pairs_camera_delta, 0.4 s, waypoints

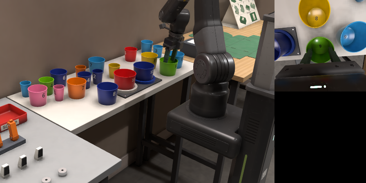R 157 -154 1783, -18 85 50, 62 -30 73, 53. Base. Camera 1478, 6 -90 -42

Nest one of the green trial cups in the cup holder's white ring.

position x=-1 y=+9 z=+4 rotation rx=+0.1 ry=+0.2 rz=+0.0 | base forward=+0 left=+0 turn_left=+0.0
